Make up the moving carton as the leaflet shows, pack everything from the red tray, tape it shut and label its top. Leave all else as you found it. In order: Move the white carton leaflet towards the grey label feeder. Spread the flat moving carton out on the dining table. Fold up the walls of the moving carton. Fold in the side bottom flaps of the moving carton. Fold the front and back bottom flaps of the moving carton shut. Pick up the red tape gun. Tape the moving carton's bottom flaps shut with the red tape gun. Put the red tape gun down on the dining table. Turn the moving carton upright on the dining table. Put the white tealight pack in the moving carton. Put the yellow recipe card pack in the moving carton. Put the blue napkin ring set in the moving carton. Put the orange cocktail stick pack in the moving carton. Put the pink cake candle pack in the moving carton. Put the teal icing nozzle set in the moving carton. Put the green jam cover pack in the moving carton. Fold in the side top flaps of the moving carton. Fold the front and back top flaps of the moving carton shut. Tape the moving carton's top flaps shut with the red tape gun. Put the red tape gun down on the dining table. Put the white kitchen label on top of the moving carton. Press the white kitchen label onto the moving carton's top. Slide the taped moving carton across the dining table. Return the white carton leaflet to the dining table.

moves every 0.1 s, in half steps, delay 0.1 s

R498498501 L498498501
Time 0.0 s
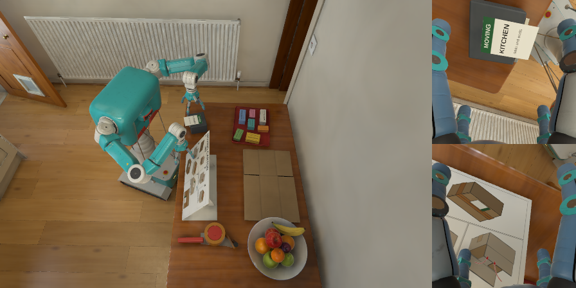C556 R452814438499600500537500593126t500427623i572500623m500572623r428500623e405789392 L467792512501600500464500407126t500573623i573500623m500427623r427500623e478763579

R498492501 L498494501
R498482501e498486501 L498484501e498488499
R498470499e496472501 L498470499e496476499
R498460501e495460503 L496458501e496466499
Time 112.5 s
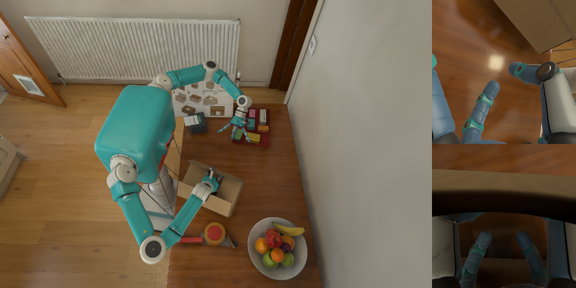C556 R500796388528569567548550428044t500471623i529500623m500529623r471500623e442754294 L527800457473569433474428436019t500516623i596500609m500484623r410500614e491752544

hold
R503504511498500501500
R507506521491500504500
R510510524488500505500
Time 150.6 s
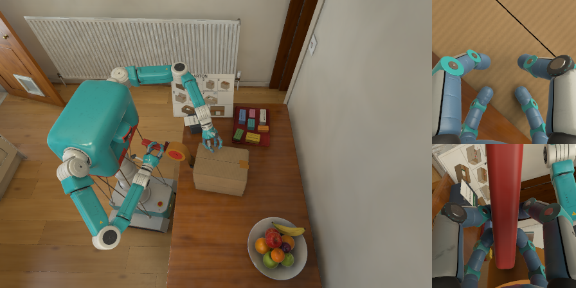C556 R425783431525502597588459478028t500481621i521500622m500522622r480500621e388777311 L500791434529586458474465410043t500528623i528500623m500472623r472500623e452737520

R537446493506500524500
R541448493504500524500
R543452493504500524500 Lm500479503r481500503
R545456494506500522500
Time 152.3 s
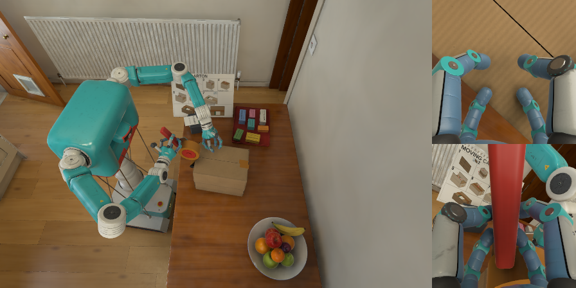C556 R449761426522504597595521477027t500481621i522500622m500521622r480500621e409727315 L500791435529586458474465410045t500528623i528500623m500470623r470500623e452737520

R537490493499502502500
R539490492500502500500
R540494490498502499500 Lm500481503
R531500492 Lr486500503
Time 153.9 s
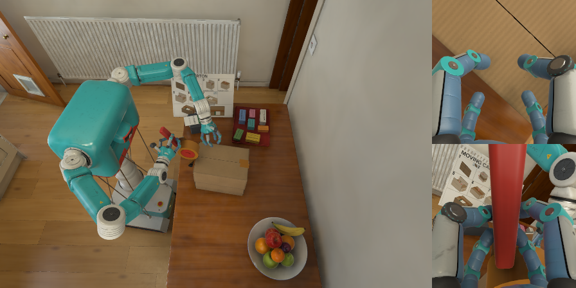C556 R445759426522502598595521478027t500481621i522500622m500521622r479500622e406728313 L497782442528587458475465410056t500529623i528500623m500459626r463500625e450731530

R492422506e489448501 L471484567
R494422507 L472486563
R497422510501500498500 L481488538m500502499
R508428510501502498500 L492494512
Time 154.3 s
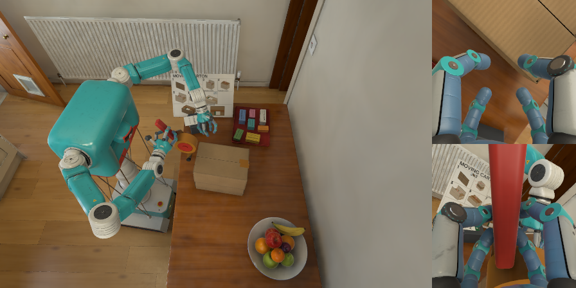C556 R444743427522502598595521478027t500481621i522500622m500521622r479500622e404717313 L492779455528586458475465410045t500529623i528500623m500470624r471500623e445729542

R544454506497512497500
R582480502491522495500
R600492498489526495500e526514519
R599492494488526497500e529540516
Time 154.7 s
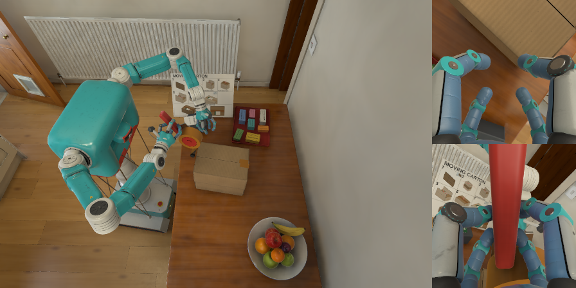C556 R457735428532506594593519467027t500481621i522500622m500521622r479500622e407716317 L491779456528587458475465410044t500529623i528500623m500471623r471500623e445729542

R592492490489524501500e528560512
R587494486491522504500e524532517
R583492485492520508500e523514523
R576490486491516510500
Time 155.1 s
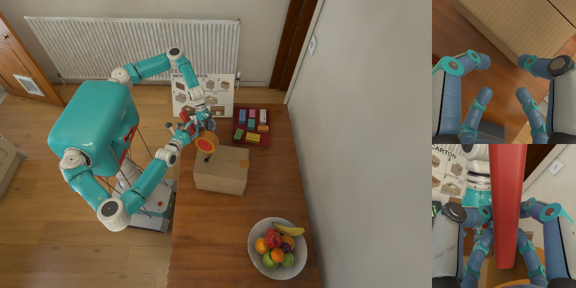C556 R478735426548514587585518450027t500481621i522500622m500521622r479500622e413723321 L492778456528587458475465410044t500529623i528500623m500471623r471500623e445728542

R571498484492510514500
R571494484497504520500
R566494485503496528500
R547488488509486527500
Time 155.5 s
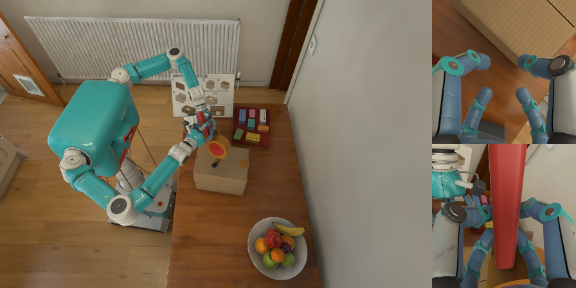C556 R494735422549524584578529445027t500481621i521500622m500521622r479500622e419733328 L492779456528587458475465410044t500529623i528500623m500471623r471500623e445729542

R527482491516480523500
R511478489523476515500
R504476486526476509500
R500474485528478505500
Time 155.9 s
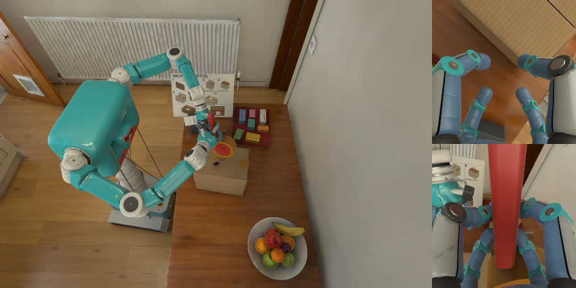C556 R499732420531518593579549464027t500481621i521500622m500521622r479500622e424743336 L492779456528587458475465410044t500529623i528500623m500471623r471500623e445729542

R498472483528480503500
R497478487520486501500
hold
hold
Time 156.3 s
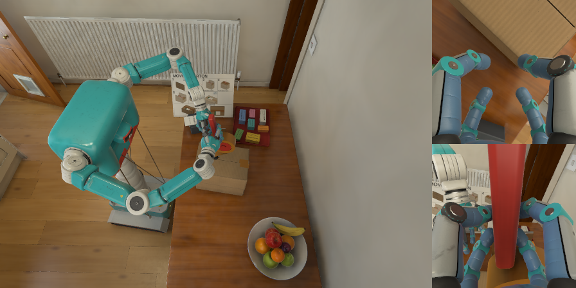C556 R500727417519502598581556483027t500481621i521500622m500521622r479500621e425748340 L492779456527587458475465410044t500529623i528500623m500471623r471500623e445729542

hold
hold
R496496501
R494494500
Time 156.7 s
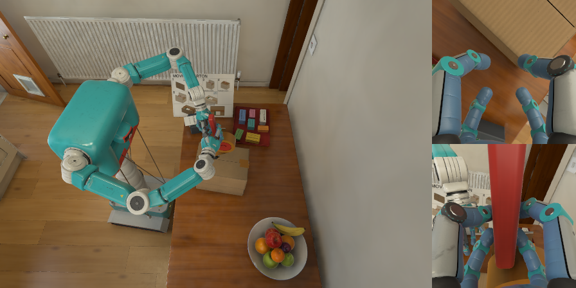C556 R499727417519502598581556483027t500481621i521500622m500521622r479500621e425748340 L492779456527587458475465410044t500529623i528500623m500471623r471500623e445729542

R494494500 L496496499
R496494501500500500500
hold
hold
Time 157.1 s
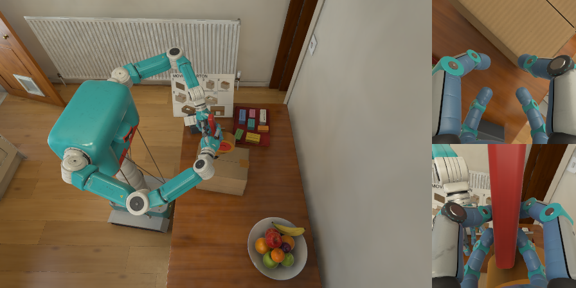C556 R499727417519502598581556483027t500481621i521500622m500521622r479500621e425748340 L491779456527587458475465410044t500529623i528500623m500471623r471500623e445729542

hold
B505500500
B516500499
B529500498
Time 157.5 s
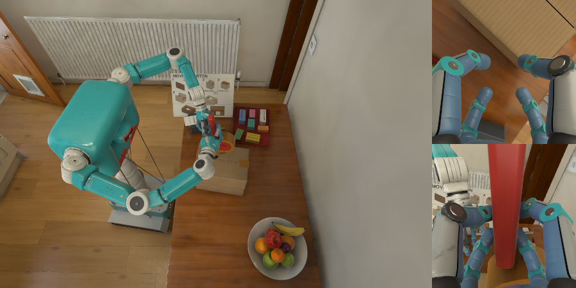C556 R500726417519502598581556483027t500481621i521500622m500521622r479500621e428748339 L492778455528587458475465410044t500529623i528500623m500471623r471500623e448729542

B541500497
B550500496
B557500496
B560499496
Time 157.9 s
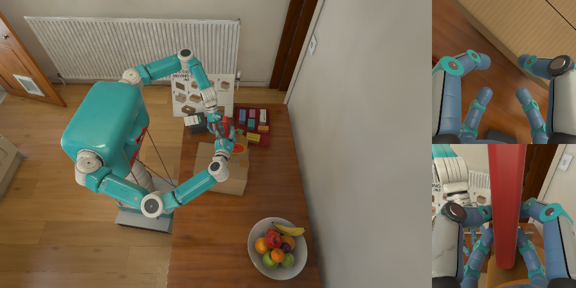C556 R520727413520502598581557483027t500481621i521500622m500521622r479500621e448748336 L513779451527587458474465410044t500529623i528500623m500471623r471500623e469729538

L498496501 B560499497
B557499499
B551499500
B541499501
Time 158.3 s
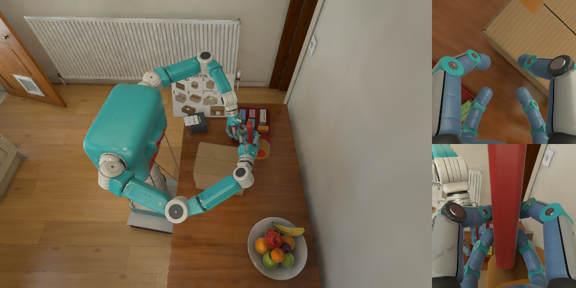C556 R542727408521502598580557482027t500481621i521500622m500521622r479500621e466748332 L535779446527587458473465410044t500529623i528500623m500471623r471500623e490729534

B529499502
B516499503
hold
hold
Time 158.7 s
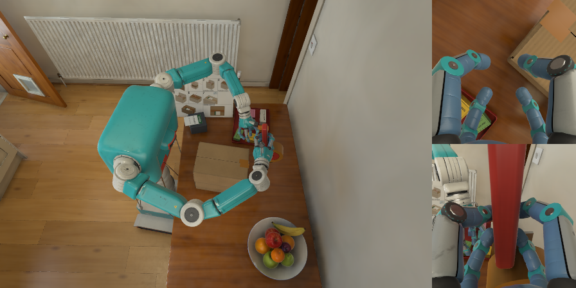C556 R555727405521502598580557482027t500481621i521500622m500521622r479500621e479748329 L548779444526587458473465410044t500529623i528500623m500471623r471500623e502729532

hold
hold
hold
hold
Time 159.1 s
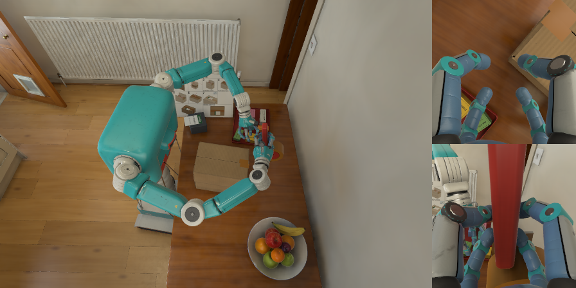C556 R555727406521502598580557482027t500481621i521500622m500521622r479500621e479748330 L548779444527587458473465410044t500529623i528500623m500471623r471500623e503729532

hold
hold
hold
L464498494
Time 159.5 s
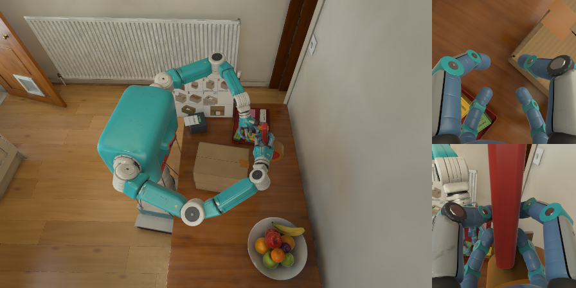C556 R555727406521502598580557482027t500481621i521500622m500521622r479500621e479748330 L548779444527587458473465410044t500529623i528500623m500471623r471500623e502729532

R498498501 L428498489500498500500
R497518510500500500500 L414496487
R498542516 L416496488
R498554514499498502500 L419498486500498500500
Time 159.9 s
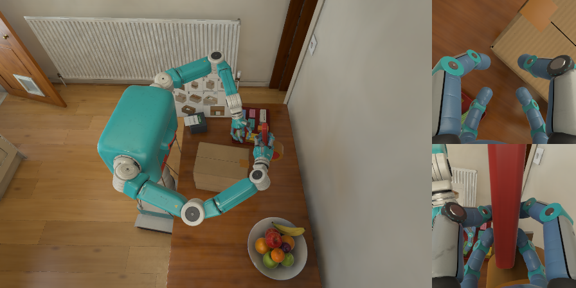C556 R555729407520502598580557482027t500481621i521500622m500521622r479500621e479749330 L536779442527587458474465410044t500529623i528500623m500471623r471500623e501727534

R496554507 L419498486
R493556502499498502500 L417498486
R494554500 L417498486
R496548501 L419502486502498501500e511492476
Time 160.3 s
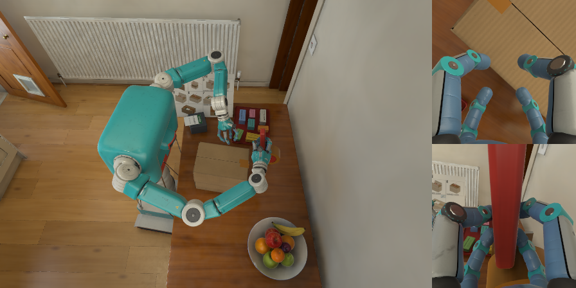C556 R554742409519503598579559483027t500481621i521500622m500521622r479500621e478756332 L518779439528586458475464410044t500529623i528500623m500471623r471500623e501727533

R496538501500500500500 L425512488
R494532500499498502500i462500470m499461468 L444532491500498500500
R494530500 L470550496
R497516503500500500500 L487546501
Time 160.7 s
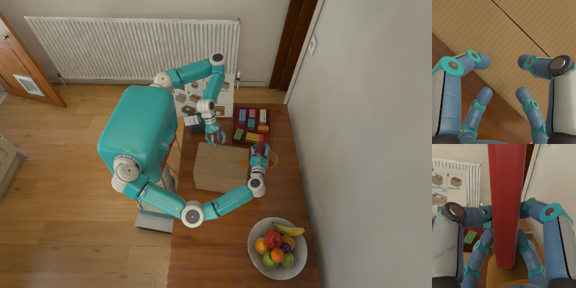C556 R554753409518503598578560484027t500481621i521500622m500521622r479500621e477763333 L503784436529587459476465410044t500529623i528500623m500471623r471500623e505731527

R498502501 L494534500
L496526499
L498522499
hold
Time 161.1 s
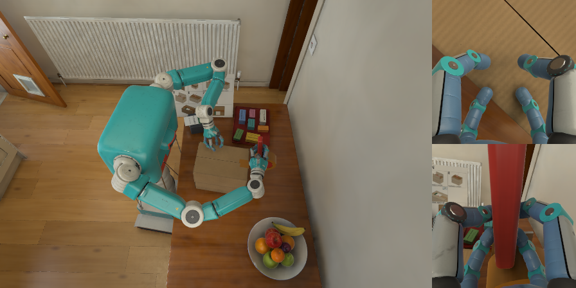C556 R554755409518503598578560484027t500481621i521500622m500521622r479500621e476764333 L502791436529586458476464410042t500529623i528500623m500473622r473500622e505735527

Lm500497502
L499512502m500495503r496500503
Lm500494503r495500503
Lm500493504r494500503
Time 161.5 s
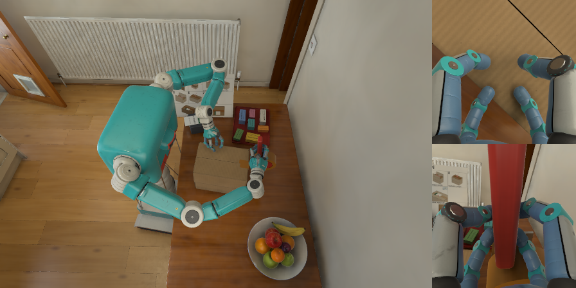C556 R553755409518503598578560484027t500481621i521500622m500521622r479500621e476764333 L502792436529586458476464410040t500528623i528500623m500475621r475500621e505735527

Lm500492504r493500503
R500496500 Lm500491504r492500504
R502496501 Lm500490504r491500504
Lm500489504r490500504
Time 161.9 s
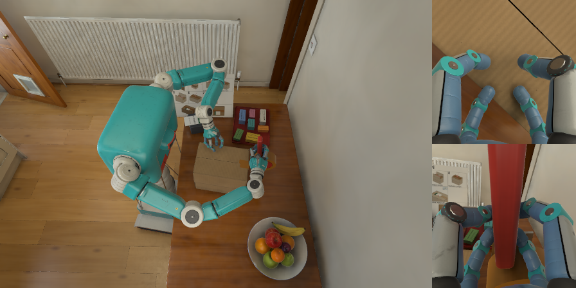C556 R554755409518503598578560483027t500481621i521500622m500521622r479500621e477763333 L502792436529586459476465410040t500528623i528500623m500476622r475500622e505735527

Lm500488504r489500504
Lm500487504r488500504
Lm500486504r487500504
R500502500502500501500 Lm500485504r486500504
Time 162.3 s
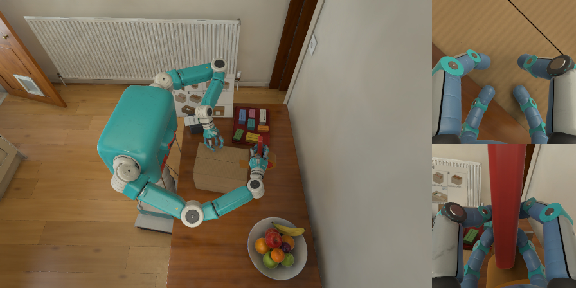C556 R554755409518503598578560484027t500481621i521500622m500521622r479500621e477763333 L502792436529586458476464410040t500528623i528500623m500476622r475500622e505735527

R501512498503498505500
R498514499504498507500 Lm500484504r485500504
R494506500504498509500e497500495 Lm500483505r484500504
R491500502503500513500 Lm500482505r483500504
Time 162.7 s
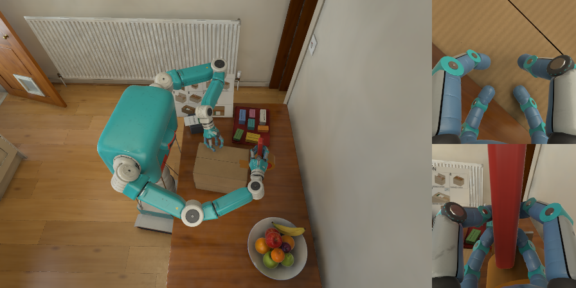C556 R554757408517502598576563486027t500481621i521500622m500521622r479500621e476765334 L502792436529586458476464410040t500528623i528500623m500476622r475500622e505735527

R494496500501500513500 Lm500481505r482500504
R494498500501500511500 Lm500480504r481500504
Lm500479504
Lm500478504r480500504
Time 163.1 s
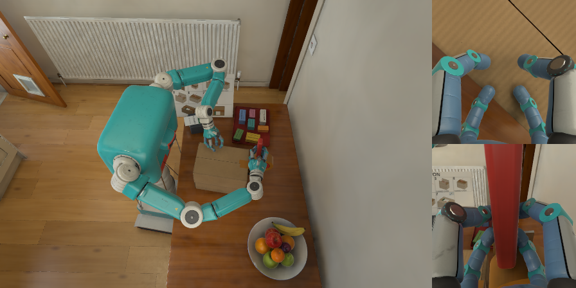C556 R553758408518502598571569486028t500481621i521500622m500522622r480500621e475765332 L502791436529586458476464410040t500528623i528500623m500476622r475500622e505735527

Ri463500471m499460466r537500469 Lm500477504r479500503
Lm500476504r478500503
R493496504 Lm500475504r478500503
R484496506 Lr478500503
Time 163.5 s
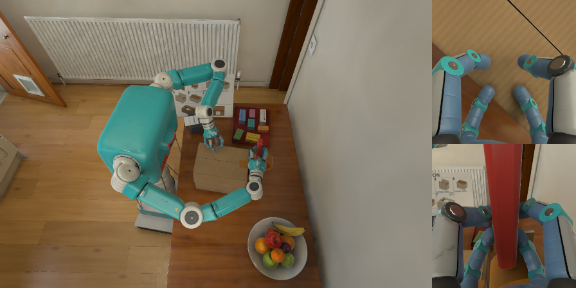C556 R552758408518501598571569486028t500481621i521500622m500522622r480500621e475765332 L502791435529586458476464410041t500528623i528500623m500475622r474500622e505735527

R482488504 Lm500475503r478500503
R487472503 L497516503m500475503
R493458502 Lm500475503r479500503
R495454505
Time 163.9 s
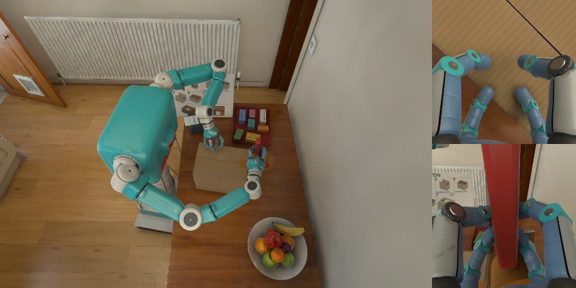C556 R551754409518501598572568486028t500481621i521500621m500523622r481500621e475764330 L502791435529586458476464410042t500528623i528500623m500473623r472500623e505735527

R495456505 Lm500474503r478500503
R495456503 L497516503501498502500
R493454502500498506500
R491448504501498504500 Lm500473503
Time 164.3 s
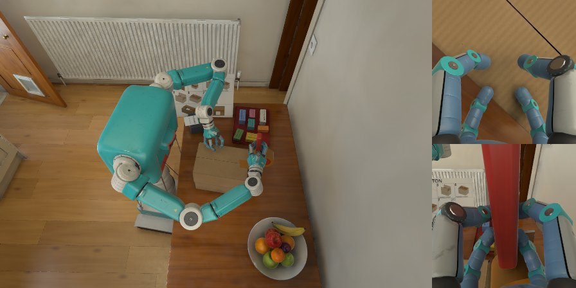C556 R551746409518502598572568486029t500481621i521500622m500523622r481500621e476759329 L502791435529586459477465410042t500528623i528500623m500473623r472500623e505735526

R486454505501498502500
R485474502500500500500 Lm500473503
R489490501i463501471m499459465r537501470
R496496501 Lr479500504
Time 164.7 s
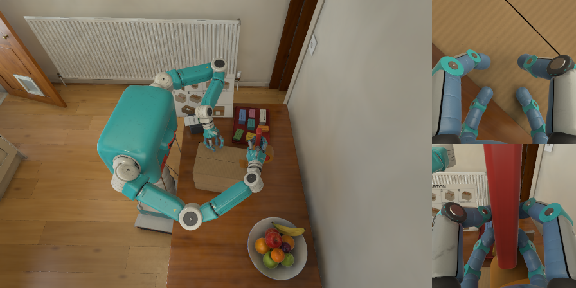C556 R548739410517501598572568486028t500481621i521500622m500523622r481500621e476757327 L502791435529586459477465409043t500528623i528500623m500472623r471500623e505735526

Lm500473503
hold
Lm500473502
R498498501
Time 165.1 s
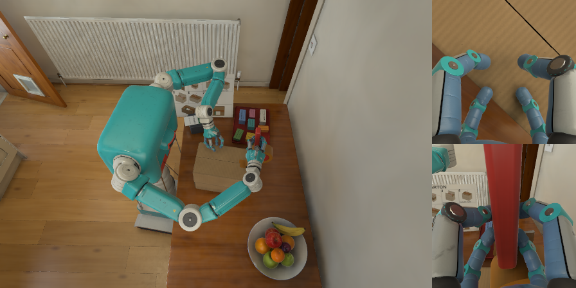C556 R548739410517501598572568486028t500481621i521500622m500523622r481500621e476757327 L502791435529586459476465410044t500528623i528500623m500472623r471500623e505735527

R496502501 Lm500473502
R496506501i463501472r536501471
R496508501501500498500
R493508502
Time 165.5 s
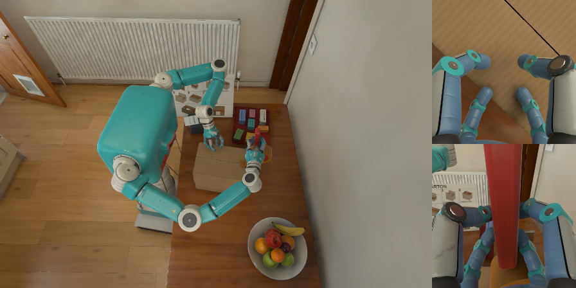C556 R547740410517501598572568486028t500481621i521500622m500523622r481500621e475758327 L502791435529586459476464410044t500528623i528500623m500471623r471500623e505735527

R500496500i463501472r537501471 L500498500500500500500r480500503
R504496499i462501471r537501471
Ri463501472r537501471 Lm500479501r485500501
Ri463501472r537501471 Lm500506499r490500500
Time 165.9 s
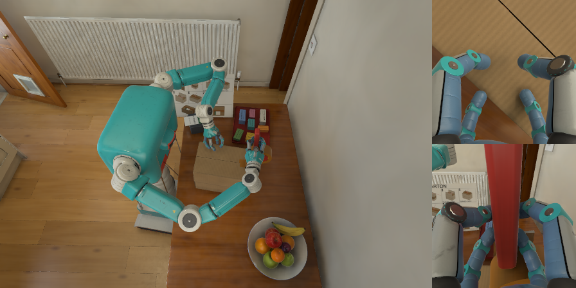C556 R547740410517501598572568486028t500481621i521500622m500523622r481500621e475758327 L502790435529586458476464410062t500528623i528500623m500453626r463500626e505734526

Ri463501472r537501471 Lm500520498r491500500
Ri463502472r537501471 Lm500522498r493500501
Ri463502472r537502471 Lm500514498r494500501
R489500503499500496500i463502472r537502471 L497482510m500513498r496500501
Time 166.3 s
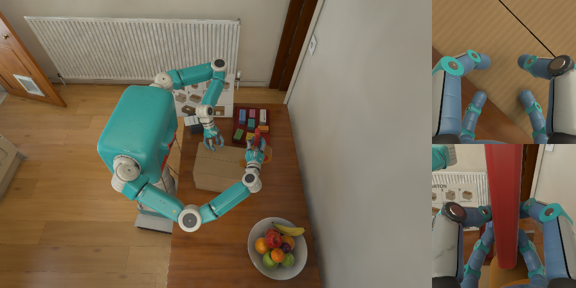C556 R547740410517501598572568486028t500481621i521500622m500523622r481500621e475758327 L502790435528586458477464410056t500528623i528500623m500460625r463500625e505734527

R476504506498500491500i463502472r536502471 L497444520m500515497r498500501
R467504506498500491500i463502472r536502471 L507434537m500507499r506500499
R464506505498498491500i463502471m500459464r536502471 L524460556m500501500r510500498
R457506507498500485500i463502471r536502471 L553484550r509500498
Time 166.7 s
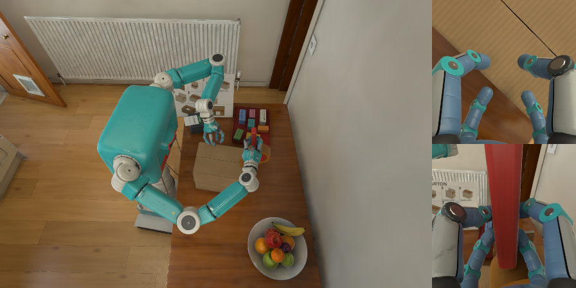C556 R542740411517501599576564486028t500481621i521500622m500523622r481500621e473760324 L503780441529586459476464410042t500529623i528500623m500473623r464500625e500727536

R444508509496500476500i463502471r536502471 L582494525e481490526
R433510509495500472500i463502471r536502471 L597494502r503500499
R431514508493500471500i463502471r536502471 L599494494500498500500
R430518512493500471500i463502472r536502471e467518470 L599494488
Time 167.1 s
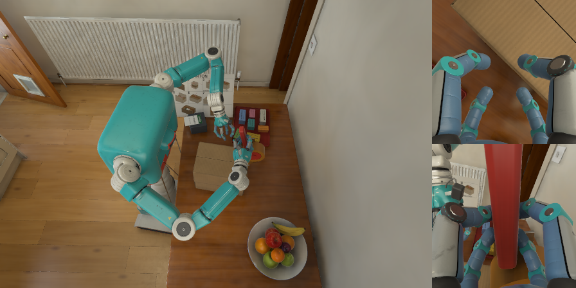C556 R530741413517501598586548484028t500481621i521500622m500523622r481500621e467765317 L522779446528587459477465409043t500528623i528500623m500472623r471500623e498726539

R430522512495500472500i463502472r536502471e466520472 L596496476
R431524510495500472500i463502472r536502472e466522474 L590498460
R433528509495498472500i463502472r536502472e466524478 L581500445
R435532511495498474500i463502472r536502472 L576502436
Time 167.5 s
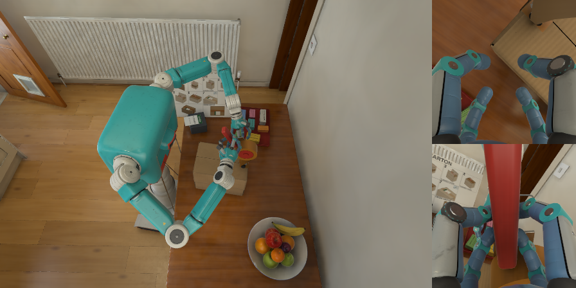C556 R515745415518501598595526482028t500481621i521500622m500523622r481500621e460769312 L542779440528587459477465409043t500528623i528500623m500472623r471500623e504728527

R435536511495500474500i463502472r536502472 L569504430
R437540510495500474500i463502472r536502472 L548502445
R439542510494500476500i463502472r536502472 L519498474
R441546511494500476500i463502472r536502472
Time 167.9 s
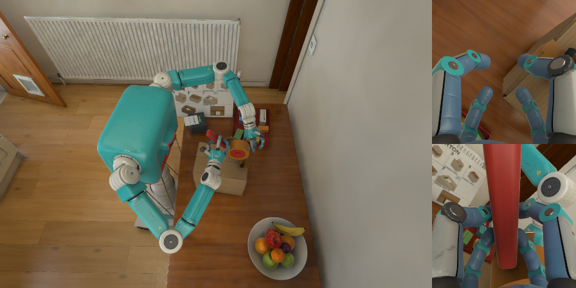C556 R502753417519500598598501481028t500481621i521500622m500523622r481500621e453774308 L555780427528587459477465409043t500529623i528500623m500472623r471500623e509731513

R441548511494498476500i463503472r536502471
R446552508494498478500i463503472r536503471
R450554509494500478500i463503472m500459463r536503471
R461542506495500486500i464503472r536503471
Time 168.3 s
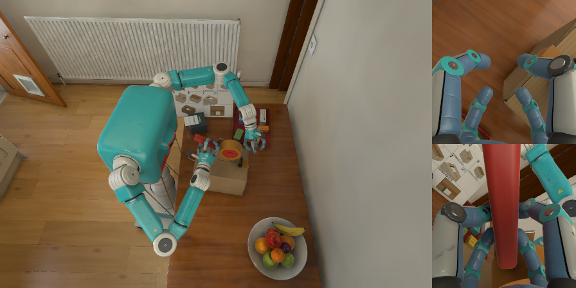C556 R491762420518500598596477482028t500481621i521500622m500523622r481500621e445782307 L555780427529587459477465409043t500528623i528500623m500472623r471500623e509731514

R481522503i464503472r536503471
Ri464503472r536503471
Ri464503473r536503472
R500504500499500510500i464503473r536503472
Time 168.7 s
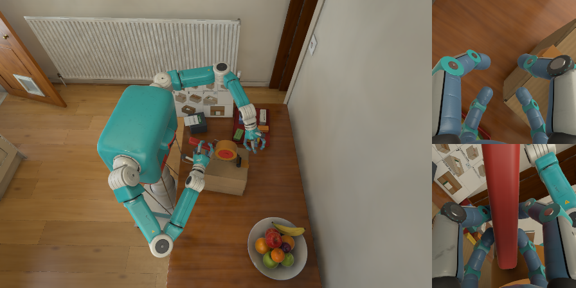C556 R487766420518500598594469483029t500481621i521500622m500523622r481500621e443783307 L555780427529587459477465409043t500528623i528500623m500472623r471500623e509731514

Ri464503473r536503472
Ri464503473r536503472
Ri464503473r536503472 L502498501
Ri464503473r536503472
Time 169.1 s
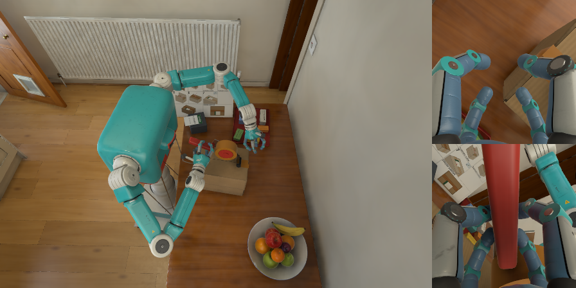C556 R487766420518500598594469483028t500481621i521500622m500523622r481500621e443783307 L555780427529587459477465409043t500528623i528500623m500472623r471500623e509731514

Ri464503473r536503472
Ri464503473r536503472
Ri464503473r536503472
Ri464503473r536503472
R498498499i464503473r536503472
R498494499i464503472r536503472
Ri464503472r536503472
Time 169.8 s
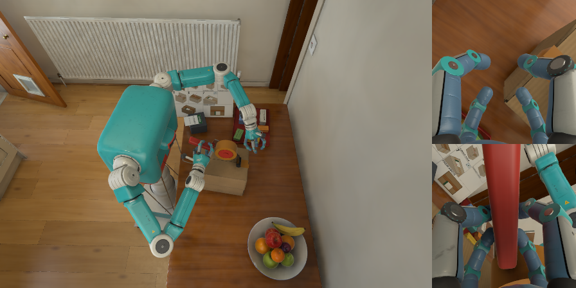C556 R487765420518501598594470483028t500481621i521500622m500523622r481500621e443782307 L555780427529587459477465409043t500528623i528500623m500472623r471500623e509731514

Ri464503473r536503473
Ri464503473m500459462r536503472
Ri464503473r536503472
Ri464503473r536503472 B499500500
Ri464503473r536503472 B492500500
Ri464503473r536503472 B479500500
